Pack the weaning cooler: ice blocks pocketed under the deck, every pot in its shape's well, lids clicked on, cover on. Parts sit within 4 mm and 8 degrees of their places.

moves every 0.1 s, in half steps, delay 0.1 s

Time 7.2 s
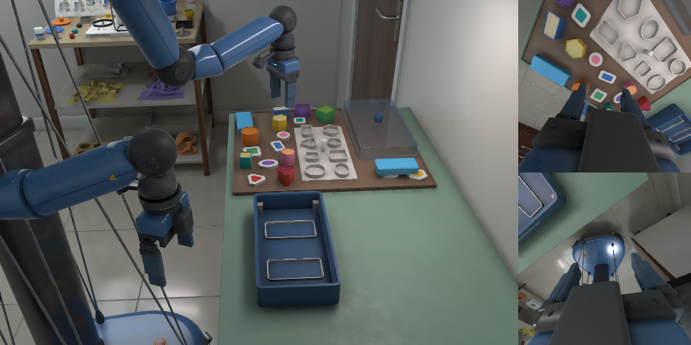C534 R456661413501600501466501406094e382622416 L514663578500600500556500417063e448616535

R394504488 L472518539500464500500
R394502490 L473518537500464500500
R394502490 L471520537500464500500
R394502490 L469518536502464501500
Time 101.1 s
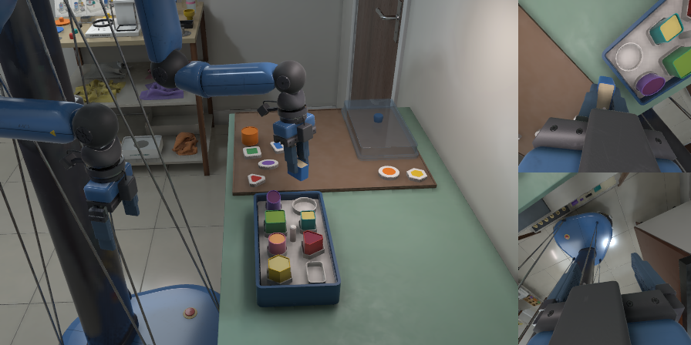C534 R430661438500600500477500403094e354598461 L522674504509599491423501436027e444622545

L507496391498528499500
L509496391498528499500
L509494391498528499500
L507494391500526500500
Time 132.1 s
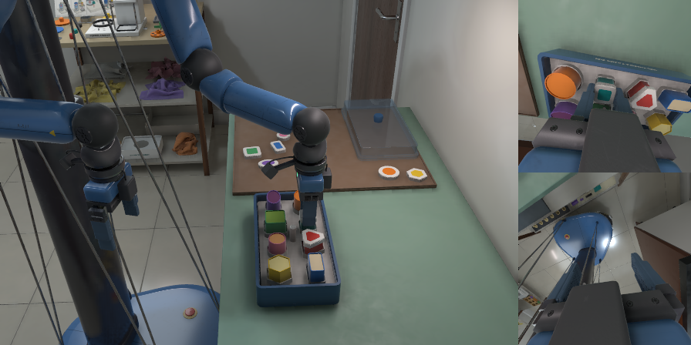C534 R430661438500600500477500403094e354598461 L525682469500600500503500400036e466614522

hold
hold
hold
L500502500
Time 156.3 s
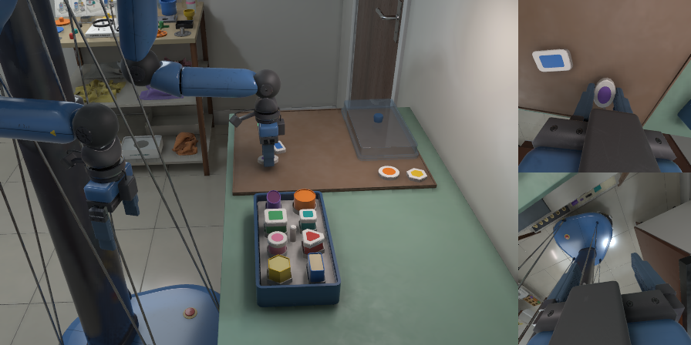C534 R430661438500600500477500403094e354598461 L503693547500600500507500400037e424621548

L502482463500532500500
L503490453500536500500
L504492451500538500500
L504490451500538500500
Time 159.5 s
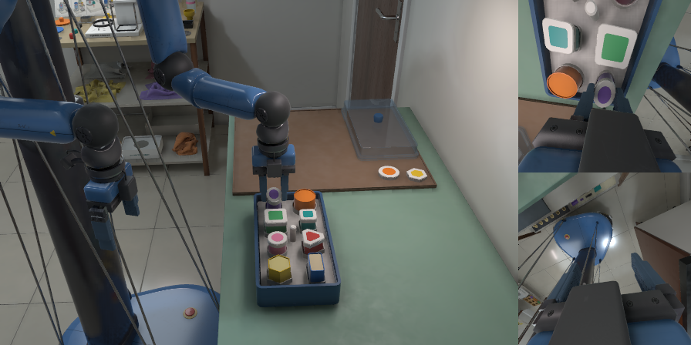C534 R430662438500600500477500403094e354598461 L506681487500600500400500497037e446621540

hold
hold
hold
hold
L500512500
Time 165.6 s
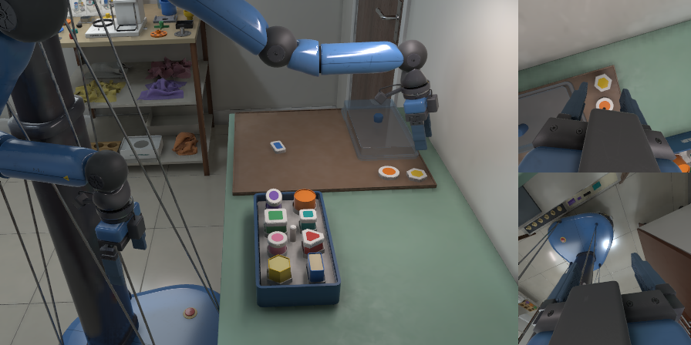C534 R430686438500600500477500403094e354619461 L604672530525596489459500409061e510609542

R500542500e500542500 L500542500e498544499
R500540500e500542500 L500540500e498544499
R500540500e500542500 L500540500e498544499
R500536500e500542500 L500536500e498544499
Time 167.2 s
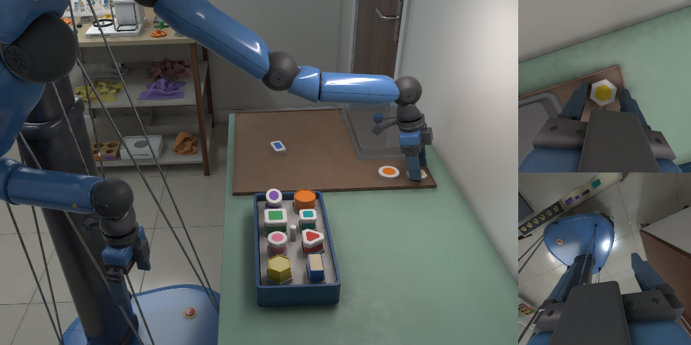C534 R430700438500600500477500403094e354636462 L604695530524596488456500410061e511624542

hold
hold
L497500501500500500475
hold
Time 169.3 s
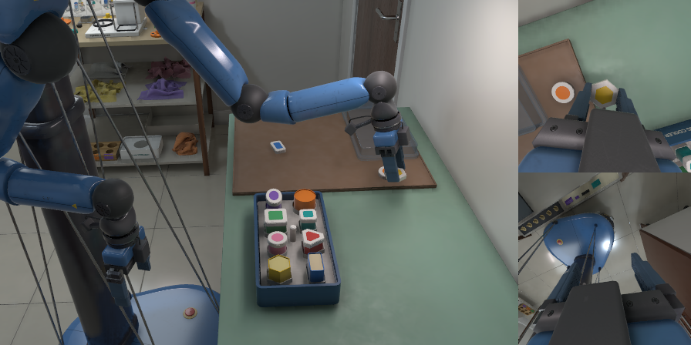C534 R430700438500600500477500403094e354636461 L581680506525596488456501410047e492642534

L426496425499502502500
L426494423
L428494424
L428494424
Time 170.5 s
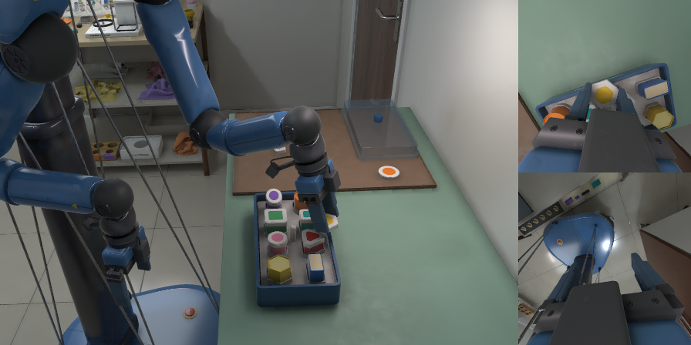C534 R430700438500600500477500403094e354636461 L532677456525596488454500411047e468651518

L428494426
L428494426
L431494427498502499500
L442500439
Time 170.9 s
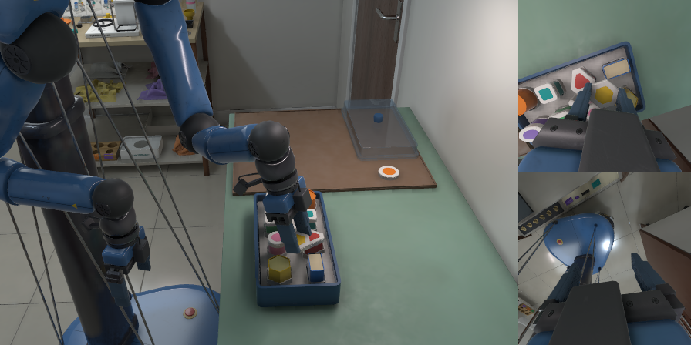C534 R430700438500600500477500403094e354636461 L516675439525596487454500411047e463649510

L456504454
L477504475
hold
L499500502
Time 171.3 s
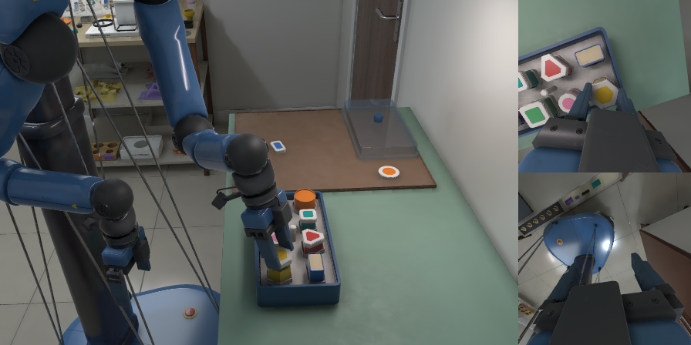C534 R430700437500600500477500403094e354636461 L508676431525596487453500412047e460648506

hold
hold
hold
L500508500
L500518500
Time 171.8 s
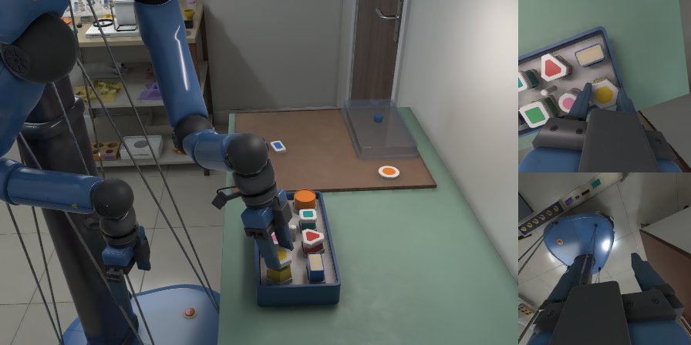C534 R430700438500600500477500403094e354636461 L508676431525596487453500412047e459648506

L499522502500502500500
L500518500
L500512500
L500508500
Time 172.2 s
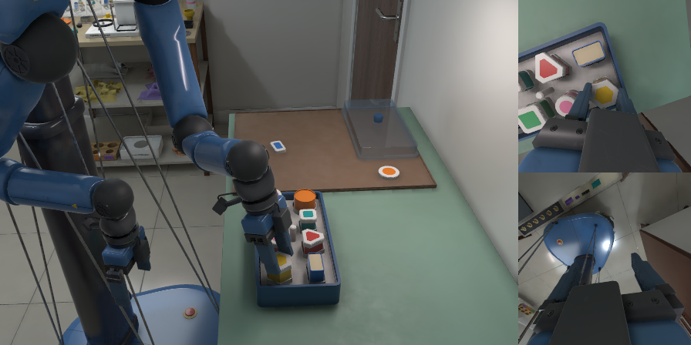C534 R430700438500600500477500403094e354636461 L508680432525596487452500412047e459649507

hold
hold
L500514500
L500520500
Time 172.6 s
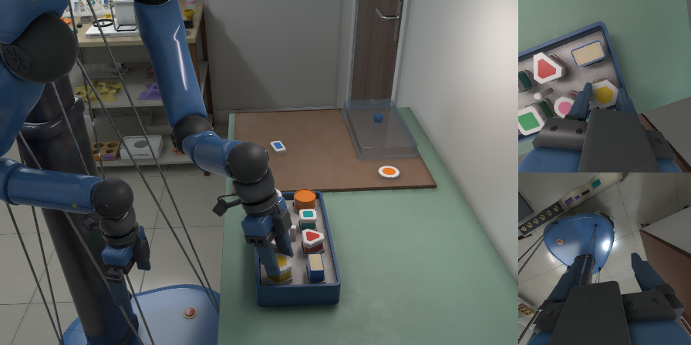C534 R430700438500600500477500403094e354636461 L508681431525596486452500412047e459649507

L500522500
L500522500
L500516500
L500510500
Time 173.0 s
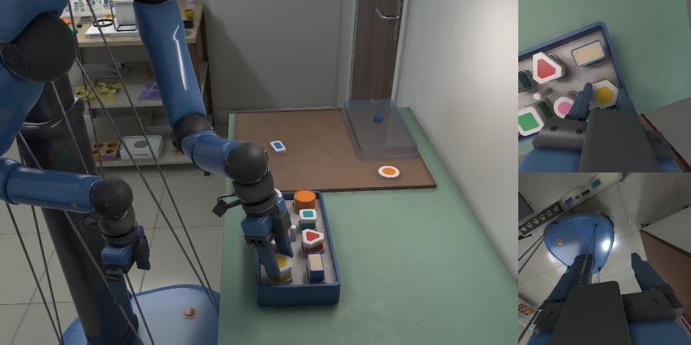C534 R430700438500600500477500403094e354636461 L508681431525596486452500412047e459649507

L500508500
hold
hold
L500508500500500500510
hold
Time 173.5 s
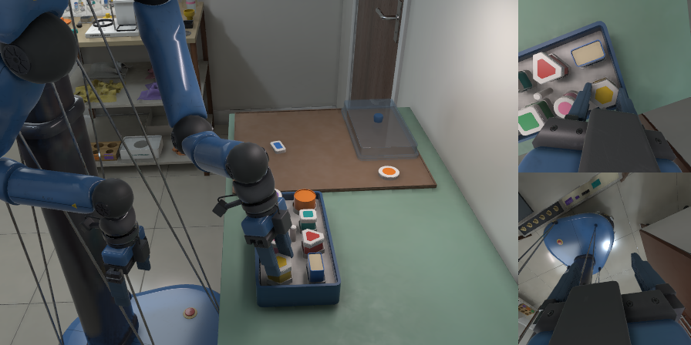C534 R430700438500600500477500403094e354636461 L508681431525596486452500412047e459649507

hold
hold
hold
hold
hold
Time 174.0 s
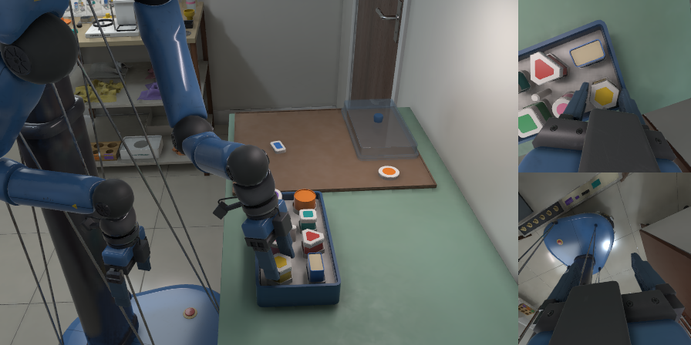C534 R430700437500600500477500403094e354636461 L508682431525596487452500412057e459649507

R500498500 L500498500
R500490500e499490497 L500490500e500490500
R500476500e499474497 L500476500e500474500
R500460500e500462500 L500460500e500462500
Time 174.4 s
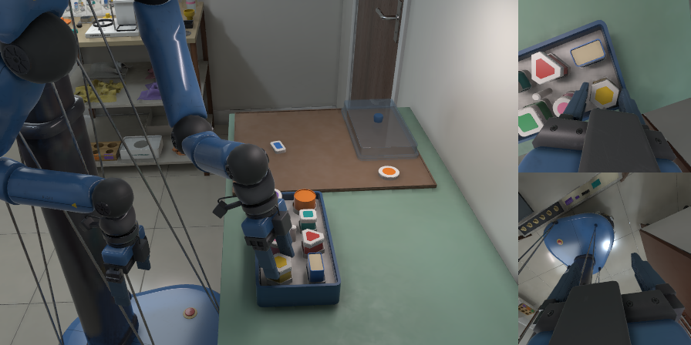C534 R430699438500600500477500403094e354636461 L508681431525596487452500412057e459648507

R500450500e500458500 L500450500e501458498
R500450500e500458500 L500448500e501458498
R500456500e500460500 L500456500e500458500
R500460500e500460500 L500460500e500460500
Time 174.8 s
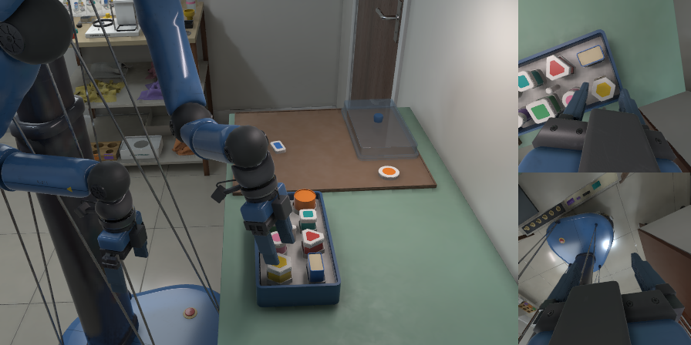C534 R430690438500600500477500403094e354627461 L508672431525596487452500412057e459639507

R500462500e500460500 L500462500e500460500
R500468500e501460498 L500466500e499460502
R500480500e501468498 L500480500e499468504
hold
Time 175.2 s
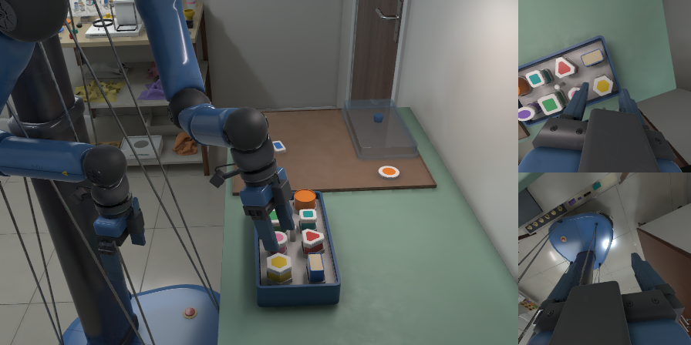C534 R430681438500600500477500403094e354618461 L508663431525596487452500412057e459630507

hold
hold
hold
hold
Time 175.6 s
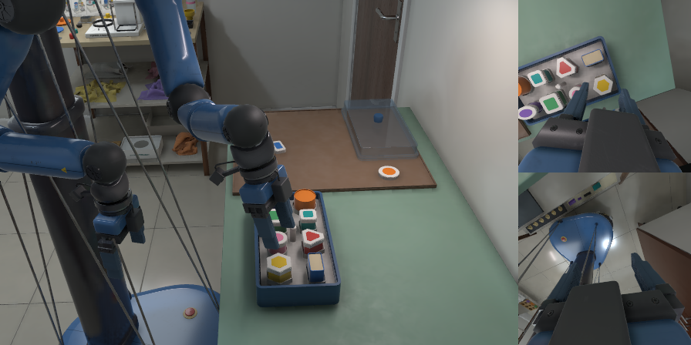C534 R430680437500600500477500403094e354616461 L508662431525596487452500412057e459629507

L500478500
L503460505500498500512
L517460525500496500500
L535470547501494503500
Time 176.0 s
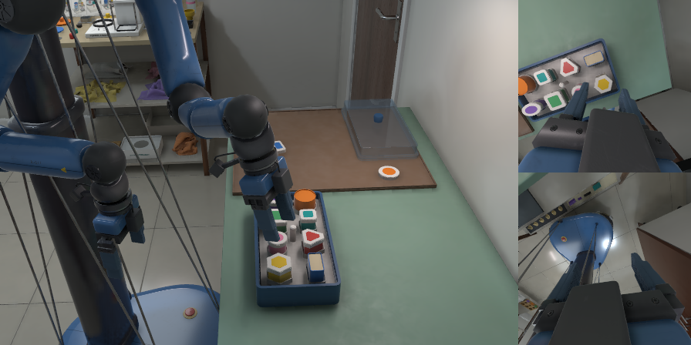C534 R430680437500600500477500403094e354616461 L509657432525596487453500412057e459628507

L551490568501492503500
L562508581501492503500
L564520586503490503500
L565522585503490503500
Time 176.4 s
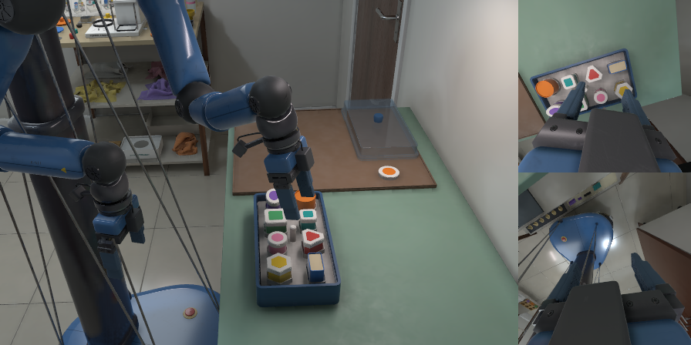C534 R430680438500600500477500403094e354616462 L521656448524597489458500409069e463630512

L563522584501490503500
L561522583501490503500
L563524584501490503500
L563524584501492503500
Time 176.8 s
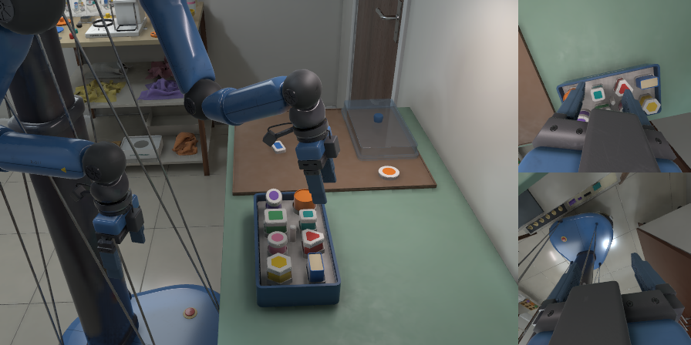C534 R430680437500600500477500403094e354616462 L535661466522597492465500406069e466632521

L563522584501492503500
L563522584501490503500
L563522584501490503500
L563522584501490503500
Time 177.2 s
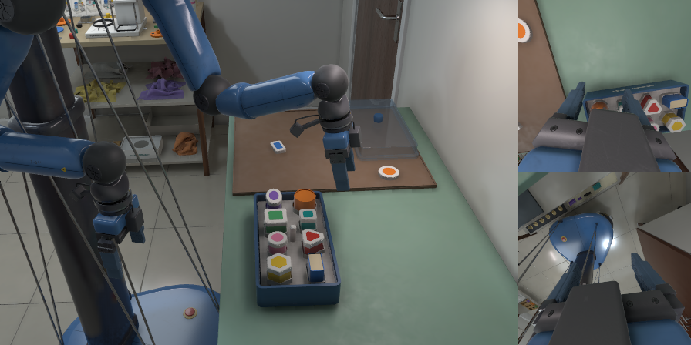C534 R430680438500600500477500403094e354616462 L549666485520598493472499404069e471632527

L563522584503490503500
L563522584501490503500
L563522584501490503500
L563522584501490503500
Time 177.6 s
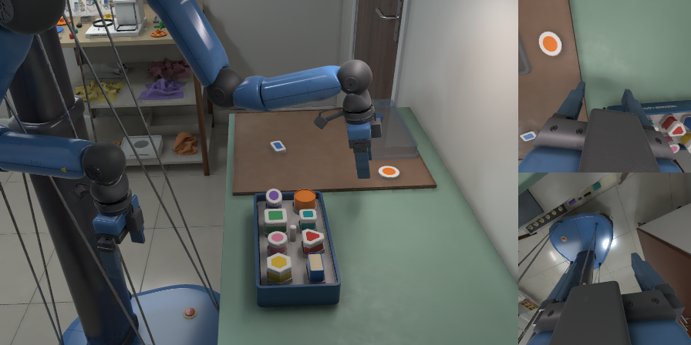C534 R430680438500600500477500403094e354616462 L563671504517598495479499402069e478630532

L565518585501492503500
L563516584501492503500
L563518584501490503500
L558524578502490501500
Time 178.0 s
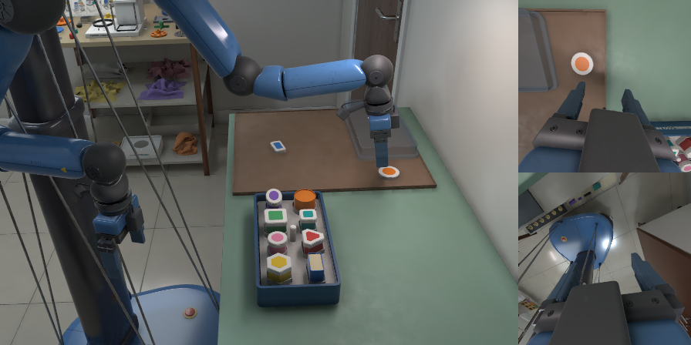C534 R430680438500600500477500403094e354616462 L577676522515599497486499401069e488625537

L544536559502492501500
L527546534502494501500
L512530515500496500500
L501508503
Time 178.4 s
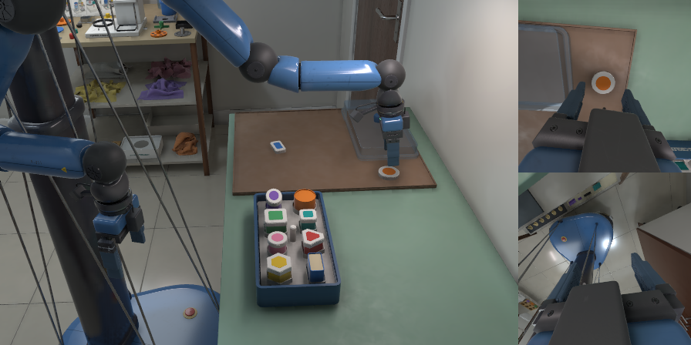C534 R430680438500600500477500403094e354616462 L585684534513599499491500400069e498618542

hold
hold
hold
hold
L501528498
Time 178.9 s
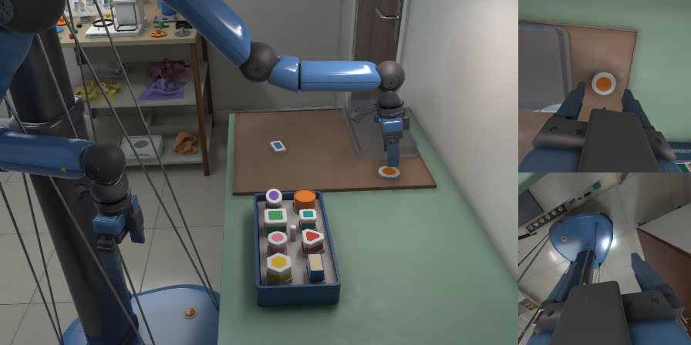C534 R430680438500600500477500403094e354616461 L585684534514599499492500400069e498618542

L501554498
L501560498502502501500
L500550500
L500528500
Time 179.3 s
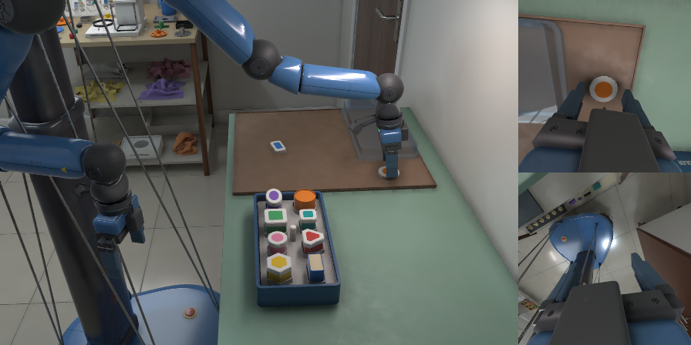C534 R430680438500600500477500403094e354616461 L585694533513599499491500400069e500616541

hold
L500500500498500499475
hold
hold
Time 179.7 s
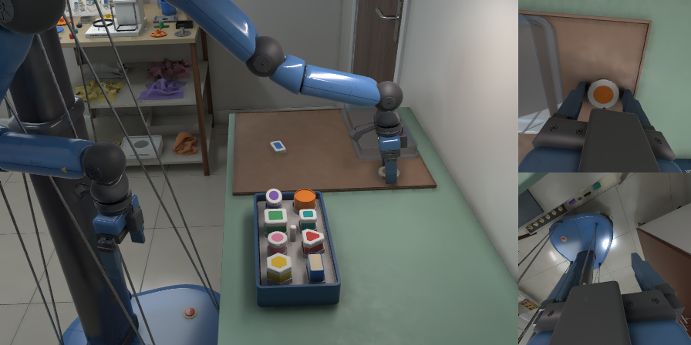C534 R430680438500600500477500403094e354616461 L585697533514599499491500400069e502614541

hold
hold
hold
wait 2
L500482500
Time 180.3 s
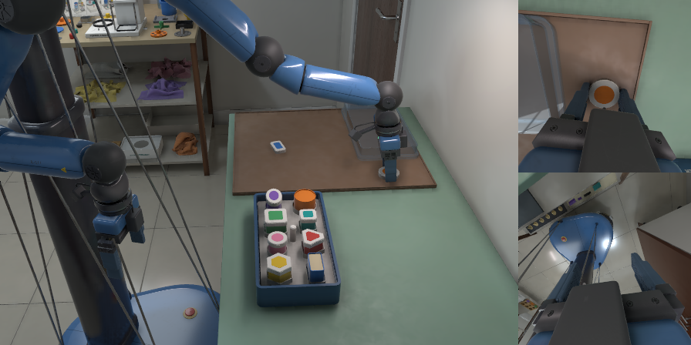C534 R430680438500600500477500403094e354616461 L586697533514599499491500400055e502614541

L497462497
L480460485500506500500
L458468469502512501500
L439476455502516501500
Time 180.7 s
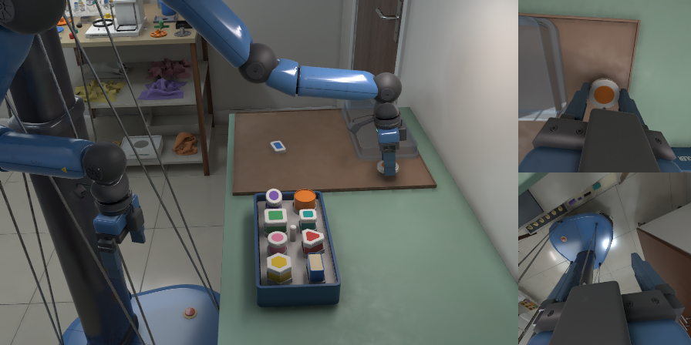C534 R430680438500600500477500403094e354616461 L583690531514599498488500401055e497618541

L428482445500518500500
L421484440500518500500
L421480440499518502500
L422478443499518502500
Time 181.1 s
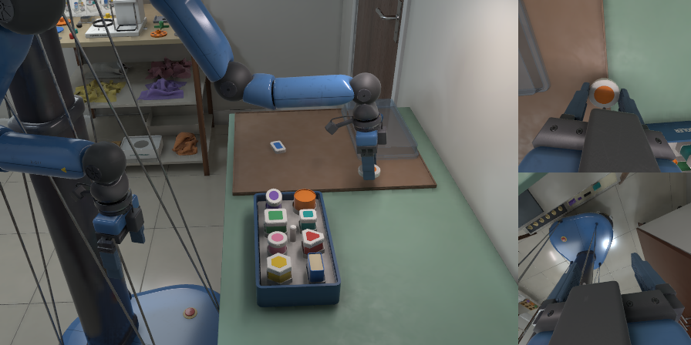C534 R430680437500600500477500403094e354616461 L567686519514599497475501403055e482629538

L422480443499520502500
L423480441499520502500
L423478441499520502500
L421478440500518500500
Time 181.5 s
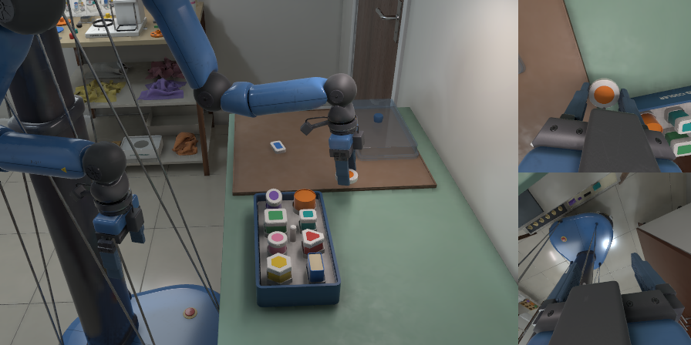C534 R430680438500600500477500403094e354616461 L550681506513599495461500408055e469634537

L423480441500518500500
L425480441499518502500
L428482445499518502500
L437494454499516502500
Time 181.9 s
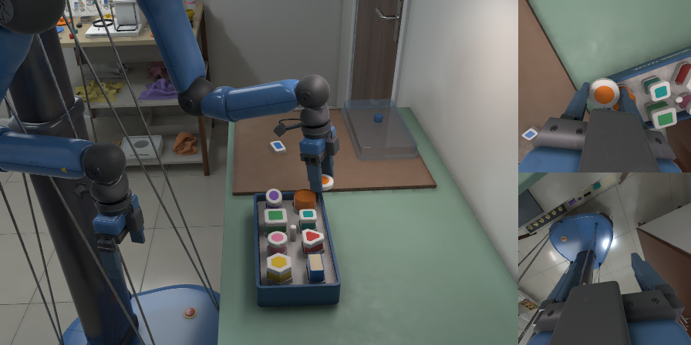C534 R430680438500600500477500403094e354616461 L533676494512599493449501414055e459637536

L452504465499512502500
L475504481
L492502493500502500500
hold
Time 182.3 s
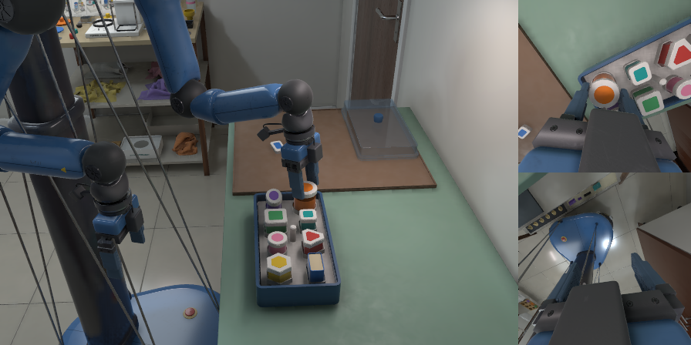C534 R430680437500600500477500403094e354616461 L525676488511599492443500418055e455638536

hold
L502510501
L502518501
L500520500
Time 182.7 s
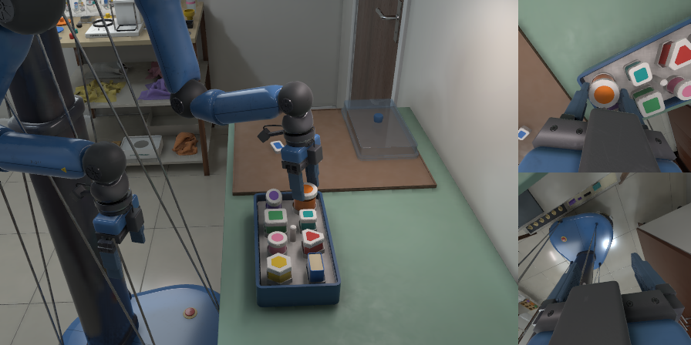C534 R430680438500600500477500403094e354616461 L525678487511599492443500418055e454638536

L500518500
L500514500
L500510500
hold
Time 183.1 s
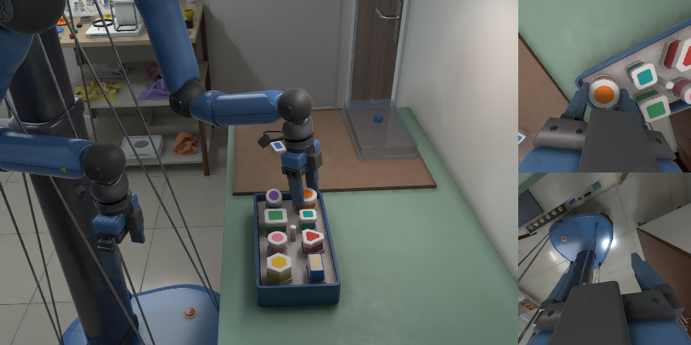C534 R430680438500600500477500403094e354616461 L525681487512599492443500418055e454639537

hold
L500514500
L500520500
L500522500
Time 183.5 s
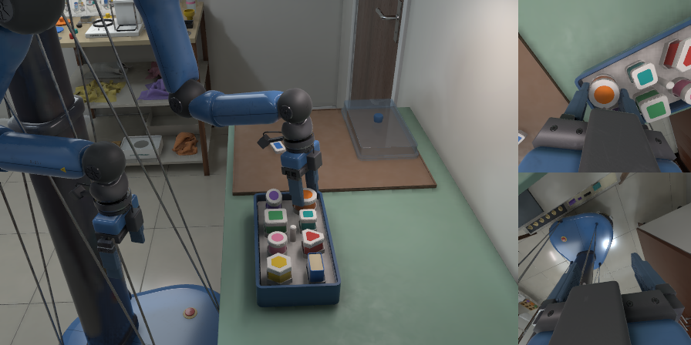C534 R430680438500600500477500403094e354616461 L525681488512599492443500418055e454639537

L500524500
L500516500
R504500499 L500510500
L500508500
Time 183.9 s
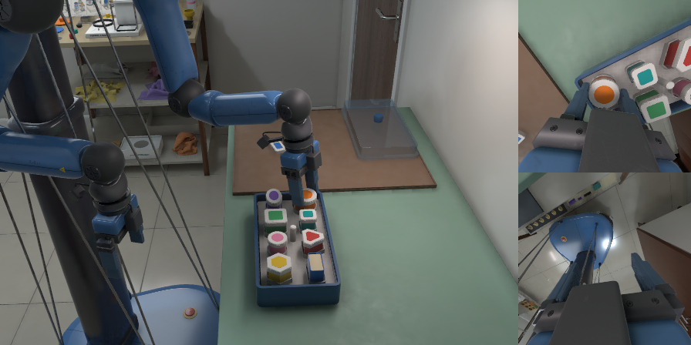C534 R430680438500600500477500403094e354616462 L525681488512599492443500418055e454639537

hold
hold
L500508500502500501510
hold
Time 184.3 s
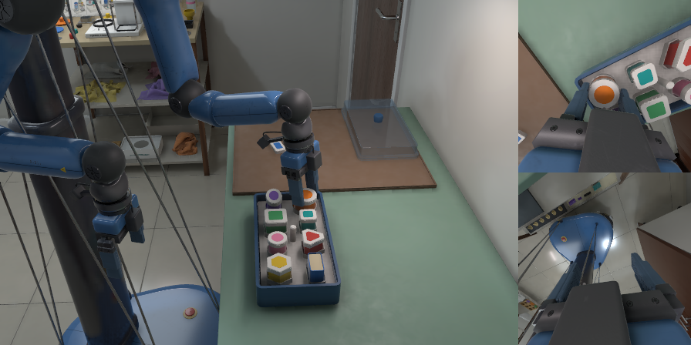C534 R430680438500600500477500403094e354616461 L525681488512599492443500418055e454639537

hold
hold
hold
hold
